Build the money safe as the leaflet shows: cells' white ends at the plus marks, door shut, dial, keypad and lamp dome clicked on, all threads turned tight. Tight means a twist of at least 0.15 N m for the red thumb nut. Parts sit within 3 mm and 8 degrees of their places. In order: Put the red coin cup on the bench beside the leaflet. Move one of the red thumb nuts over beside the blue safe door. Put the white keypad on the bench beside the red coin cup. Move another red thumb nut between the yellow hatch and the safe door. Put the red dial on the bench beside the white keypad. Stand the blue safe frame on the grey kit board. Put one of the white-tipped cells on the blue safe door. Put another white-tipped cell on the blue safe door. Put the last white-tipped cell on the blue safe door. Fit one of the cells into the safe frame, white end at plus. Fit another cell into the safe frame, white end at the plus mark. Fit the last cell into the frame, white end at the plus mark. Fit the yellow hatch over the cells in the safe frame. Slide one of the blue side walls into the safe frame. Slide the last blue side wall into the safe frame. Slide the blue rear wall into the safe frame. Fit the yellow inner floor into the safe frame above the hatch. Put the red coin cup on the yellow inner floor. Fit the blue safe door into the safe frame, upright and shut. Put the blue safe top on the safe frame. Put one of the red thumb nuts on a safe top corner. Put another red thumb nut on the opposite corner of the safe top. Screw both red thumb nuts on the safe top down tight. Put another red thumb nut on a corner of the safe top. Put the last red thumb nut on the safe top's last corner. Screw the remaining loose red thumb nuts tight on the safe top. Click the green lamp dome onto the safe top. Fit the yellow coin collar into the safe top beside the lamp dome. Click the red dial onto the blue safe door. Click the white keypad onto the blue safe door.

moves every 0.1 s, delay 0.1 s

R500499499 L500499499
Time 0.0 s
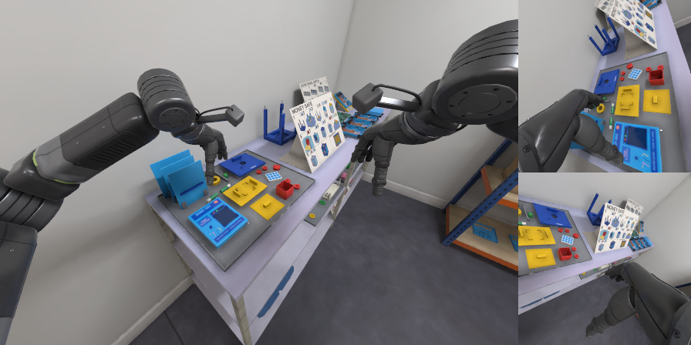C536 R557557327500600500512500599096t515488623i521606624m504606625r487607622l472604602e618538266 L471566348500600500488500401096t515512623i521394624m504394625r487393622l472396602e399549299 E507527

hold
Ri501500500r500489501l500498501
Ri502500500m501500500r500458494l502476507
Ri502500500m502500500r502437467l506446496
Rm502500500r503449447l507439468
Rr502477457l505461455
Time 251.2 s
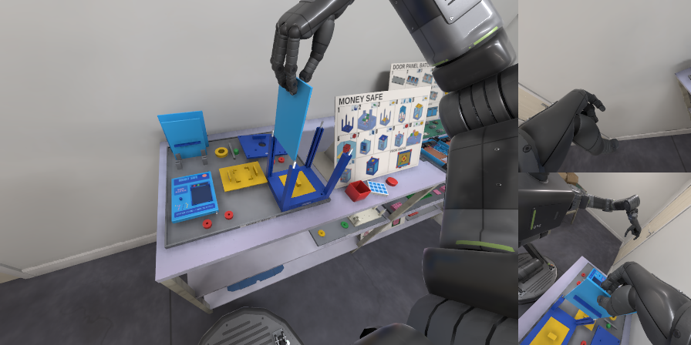C546 R519530336498600496410497457000t515539624i521554625m504553625r487552621l473552609e590526313 L382550302484597520561526425040t515491625i515415625m506456574r490460566l479461559e367548216 E480538

Rt499514495i499489495
R500501499
hold
R501499499
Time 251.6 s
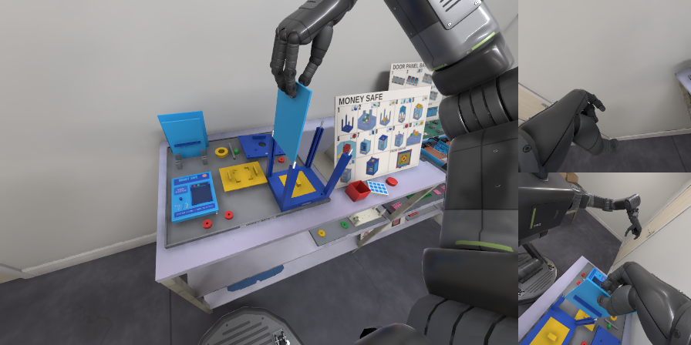C546 R519532336498600496410497458000t515539624i521553625m504553625r487552621l473552609e591527313 L382550302483597520561526425040t515491625i515415625m506456574r490460566l479461559e367548216 E480538

hold
hold
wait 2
R500499499501501499500
R500500499501502499500
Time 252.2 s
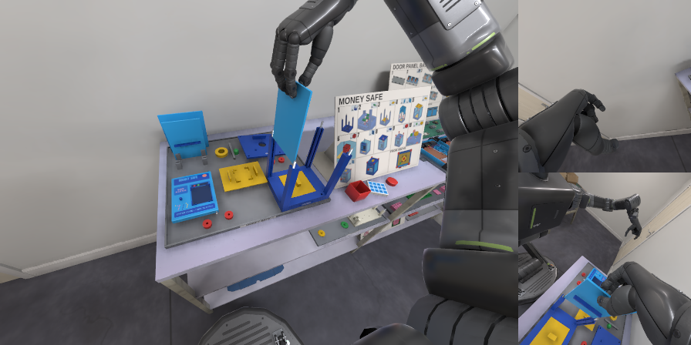C546 R519532336498600496410497458000t515539624i521553625m504553625r487552621l473552609e591527313 L382550302483597520561526425040t515491625i515415625m506456574r490460566l479461559e367548216 E480538

R500500499501502499500e502495497
Re502495497
hold
hold
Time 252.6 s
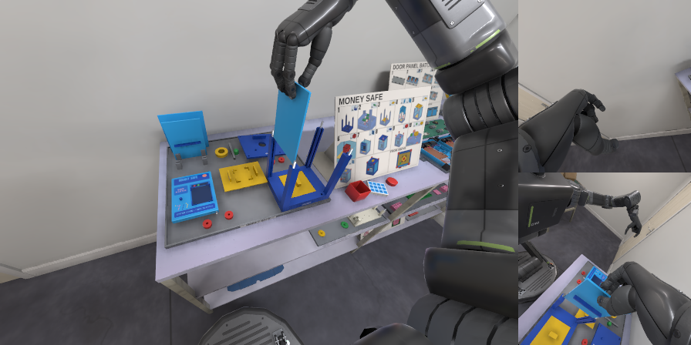C546 R519532336499600497409498459000t515539624i521553625m504553625r487552621l473552609e592526312 L382550302483597520561526425040t515491625i515415625m506456574r490460566l479461559e367548216 E480538

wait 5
R501499499501500500500
hold
R501499498
R500500498
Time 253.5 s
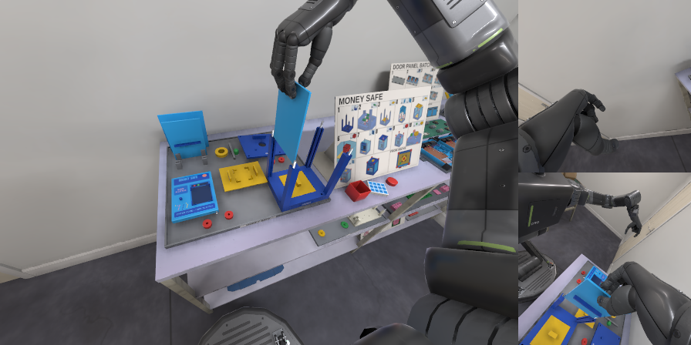C546 R519532336499600498409499459000t515539624i521553625m504553625r487552621l473552609e592526312 L382550302483597520561526425040t515491625i515415625m506456574r490460566l479461559e367548216 E480538

hold
R501501499
R500500499t500514495i499490496m501496498
hold
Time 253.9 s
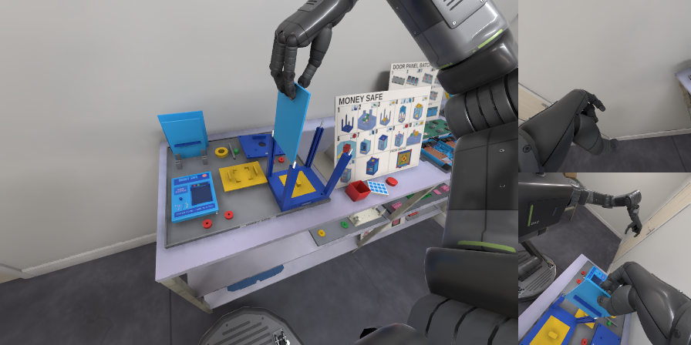C546 R519532335499600498409499459000t515539624i521553625m504553625r487552621l473552609e592526312 L382550302483597520561526425040t515491625i515415625m506456574r490460566l479461559e367548216 E480538

R501499499
R503499500
R503500500
R501500499
